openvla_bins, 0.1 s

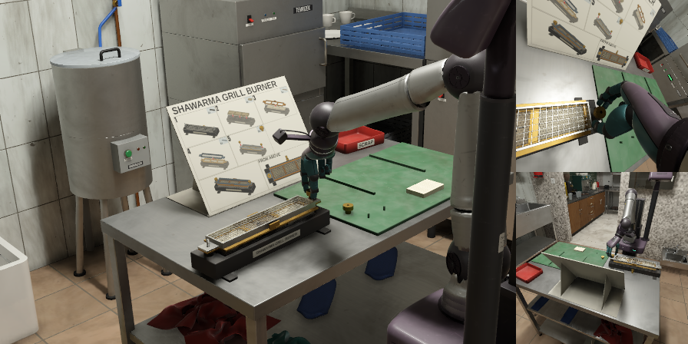R 129 45 1706, 4 94 34, -13 -34 93, 32, tips 15 23 124, 24 70 125, 7 70 126, -10 41 66, -22 39 59. Base. Camera 751, -5 -93 -36

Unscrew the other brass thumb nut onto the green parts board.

128 128 128 130 164 142 84 128 128 128 128 128 128 128 128 128 128 128 128 128 128 128 128 128 128
